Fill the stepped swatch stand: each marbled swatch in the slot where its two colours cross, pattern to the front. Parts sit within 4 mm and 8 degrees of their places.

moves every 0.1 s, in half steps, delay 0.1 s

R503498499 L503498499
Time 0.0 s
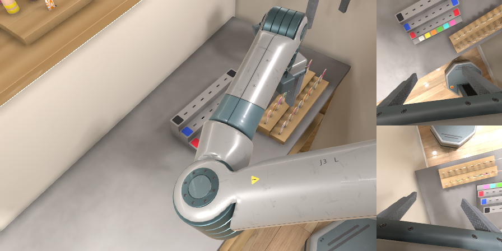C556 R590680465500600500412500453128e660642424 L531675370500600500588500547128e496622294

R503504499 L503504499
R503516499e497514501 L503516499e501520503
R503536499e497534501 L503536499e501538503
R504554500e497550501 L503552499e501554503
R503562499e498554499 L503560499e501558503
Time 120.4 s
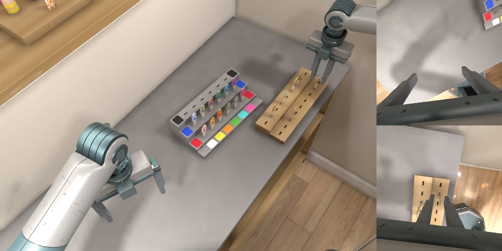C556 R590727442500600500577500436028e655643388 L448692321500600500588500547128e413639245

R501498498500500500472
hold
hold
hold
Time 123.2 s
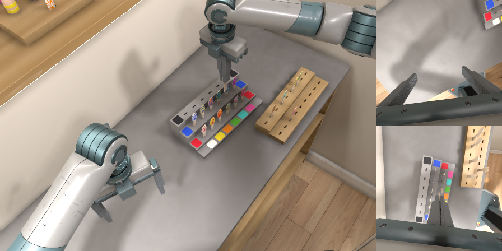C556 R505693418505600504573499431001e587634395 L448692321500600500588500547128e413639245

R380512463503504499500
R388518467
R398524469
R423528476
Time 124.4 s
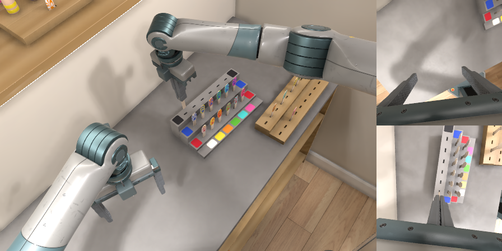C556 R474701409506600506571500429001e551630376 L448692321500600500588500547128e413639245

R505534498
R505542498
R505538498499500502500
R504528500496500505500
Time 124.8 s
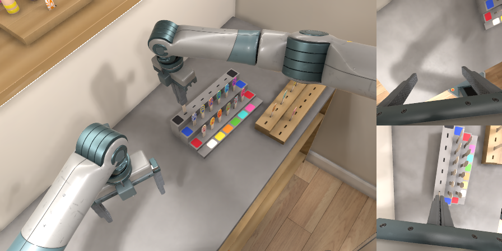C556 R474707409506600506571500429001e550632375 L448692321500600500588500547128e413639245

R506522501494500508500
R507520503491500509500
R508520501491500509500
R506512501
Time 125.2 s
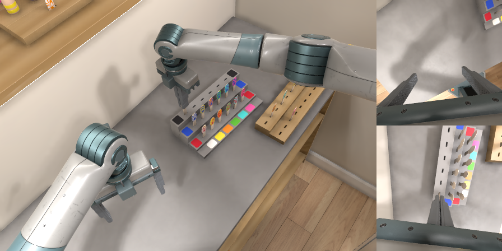C556 R475712410502600502571500429001e552634375 L448692321500600500588500547128e413639245

hold
R503498499499500502500
hold
hold
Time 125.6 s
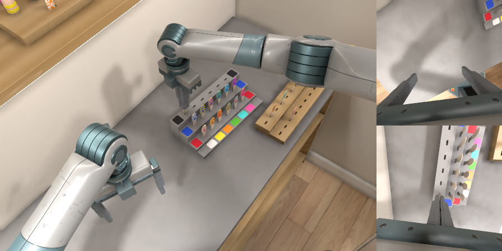C556 R475713410500600500571499429001e553635375 L448692321500600500588500547128e413639245

R503498497499500502527
hold
hold
R504498500502500501500
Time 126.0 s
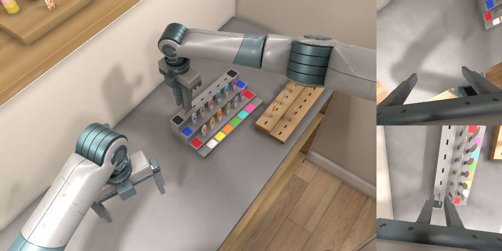C556 R475713410500600499571500429028e553636376 L448692321500600500588500547128e413639245

R504494500
R505474498
R505452498500500500500
R517444501e515476524
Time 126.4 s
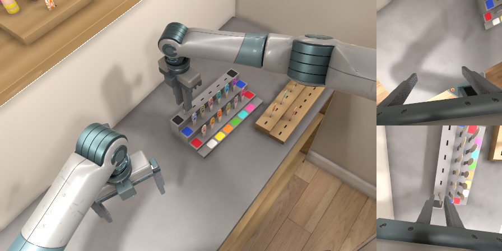C556 R475711410500600500571500429028e554636376 L448692321500600500588500547128e413639245

R532450506
R563466515
R592482524498498499500
R615494532
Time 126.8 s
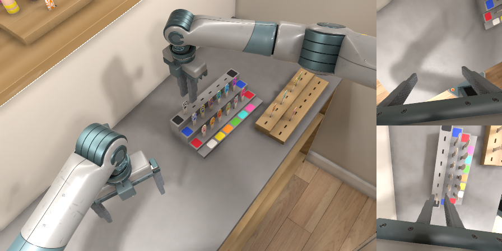C556 R481703412500600500571500429028e561634382 L448692321500600500588500547128e413639245

R625500535498496499500
R628502536500496500500
R629506534500496500500
R629506534500496500500
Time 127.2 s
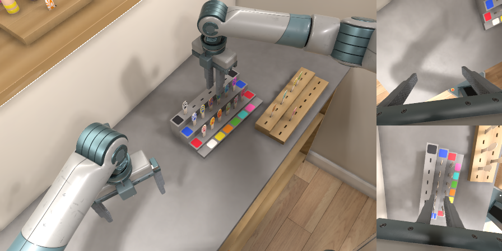C556 R503704418500600500572500431028e582639391 L448692321500600500588500547128e413639245

R629510534498496499500
R628510536498494499500
R628512536e610500515
R628512536498496499500
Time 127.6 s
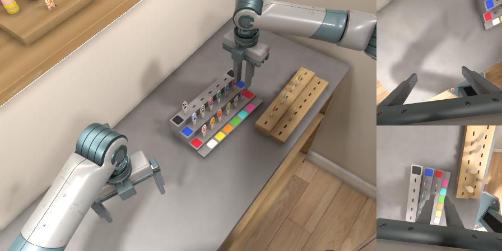C556 R525706424500600500574500433028e603642395 L448692321500600500588500547128e413639245

R628512536500496500500
R628514536500496500500
R627516535500496500500
R621518533498496499500
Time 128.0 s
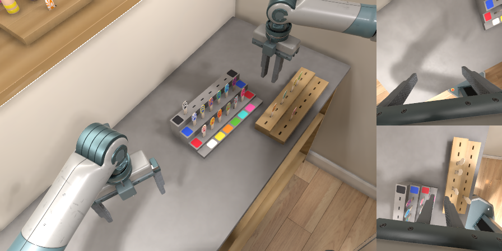C556 R548708431500600500576500435028e624641396 L448692321500600500588500547128e413639245

R609522530
R588522524500498500500
R564520518
R536514508
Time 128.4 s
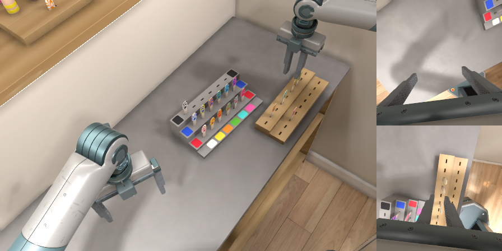C556 R566712436500600499577500436028e639641394 L448692321500600500588500547128e413639245

hold
hold
hold
R501520498
R500542500
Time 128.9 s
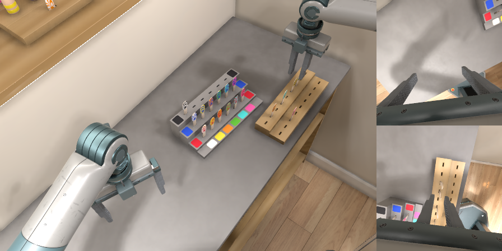C556 R569714437500600500577500437028e642641394 L448692321500600500588500547128e413639245

R503554499
R500548500
R501530498
hold
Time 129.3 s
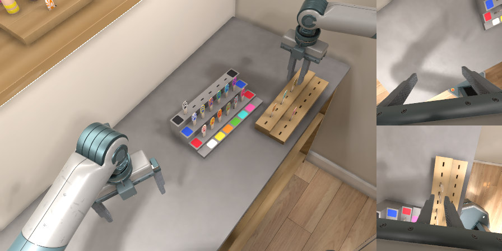C556 R569721438500600499577500436028e641644392 L448692321500600500588500547128e413639245

hold
hold
R501498498500500500472
hold
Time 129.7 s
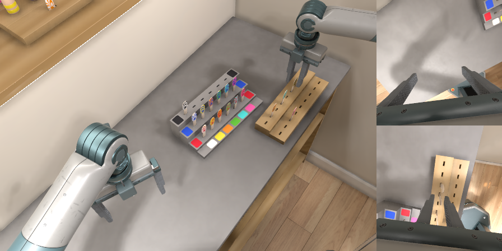C556 R569723437500600500577500437028e640645392 L448692321500600500588500547128e413639245

hold
hold
R501494498
R503478499
R500456500
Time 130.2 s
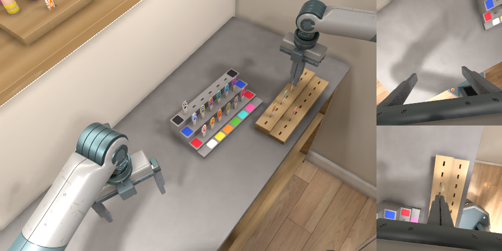C556 R569723437500600499577500437001e640645392 L448692321500600500588500547128e413639245

R491442496
R475438493
R448442485
R420446479
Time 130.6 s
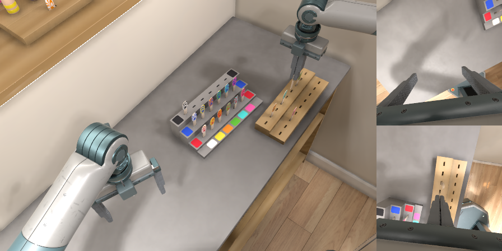C556 R567715437500600500577500436001e640642393 L448692321500600500588500547128e413639245

R398452473
R388454471501502498500e401486519
R384458470503504497500
R382460469503504497500
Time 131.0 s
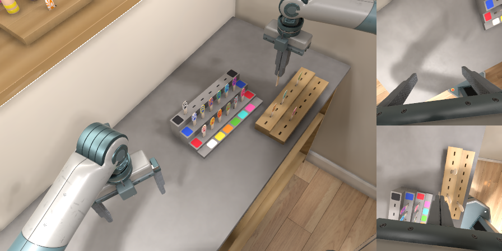C556 R551707433500600500577500436001e628640396 L448692321500600500588500547128e413639245

R382464469503504497500
R381464468503504497500
R381468468503506497500
R379470467505506498500
